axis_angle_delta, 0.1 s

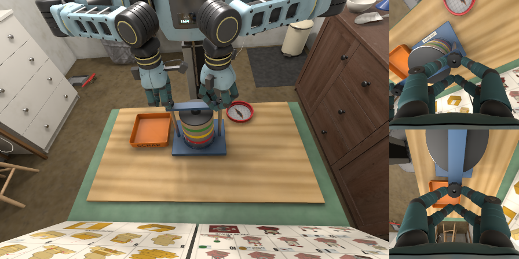R 469 -107 1023, 0 0 -100, 100 5 1, 20, tips 19 -18 130, 19 19 131, -19 6 128, -19 -8 128. L 485 57 1022, 0 0 -100, 52 85 0, 19, tips 19 18 131, 19 -18 131, -19 -5 126, -19 6 127. Base. Camera 853 37 1404, -58 -9 -81, -3 100 -9

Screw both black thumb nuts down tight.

right position: -1.1 0.3 0.0; rotation: 0.01 0.00 -1.00 35.8; gripper: 0.5; thumb: 0.0 1.1 -0.4; index: 0.0 -2.0 -0.8; middle: 0.0 -0.7 -0.4; ring: 0.0 0.8 -0.4
left position: -0.9 -0.7 0.0; rotation: 0.00 0.00 -1.00 35.8; gripper: 0.4; thumb: 0.0 -1.6 -0.6; index: 0.0 2.6 -1.2; middle: 0.0 1.1 -0.6; ring: 0.0 -1.2 -0.6
base: 0.0 0.0 0.0
